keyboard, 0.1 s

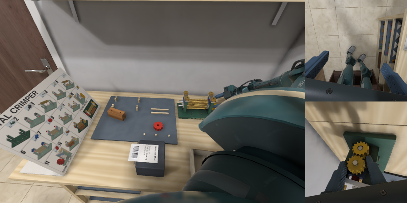R 353 513 584, -55 73 39, -6 43 -90, 41. L -466 296 -59, 0 100 0, 32 0 95, 110. Base. Head -42 41. Camera 594, 0 66 75, 100 0 0

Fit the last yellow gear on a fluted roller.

R> d4
